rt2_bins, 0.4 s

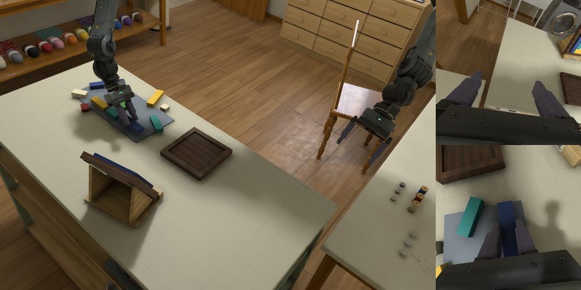R 318 -375 54, 24 55 -80, 91 -40 0, 28. L 387 403 252, 68 -36 -64, -36 -92 13, 94. Base. Camera 1255 178 939, -72 -16 -68, -30 95 10

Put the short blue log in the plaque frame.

0 134 170 159 127 128 56 255 128 128 128 128 128 128 0 128 128 128
